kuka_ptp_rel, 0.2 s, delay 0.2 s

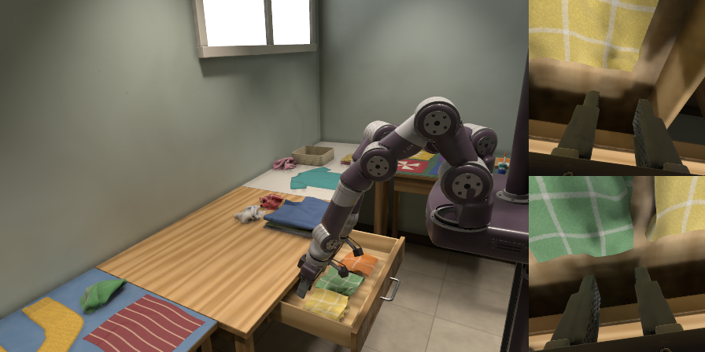R joints -41 78 -6 91 92 -14 -53, 464 93 771, 36 -1 -93, 0 100 -1, 36. L joints 11 27 92 37 45 5 -55, 466 251 769, 34 0 -94, 1 100 0, 36. Torso joints 758. Base. Camera 29 1100 1485, 52 -79 -32, -85 -53 -7

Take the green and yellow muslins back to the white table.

R: PTP_REL {A1 0.12, A2 3.08, A3 -0.55, A4 -3.22, A5 2.50, A6 -0.02, A7 -2.70}
L: PTP_REL {A1 -0.23, A2 4.65, A3 -0.85, A4 -3.71, A5 0.32, A6 -0.14, A7 -0.11}
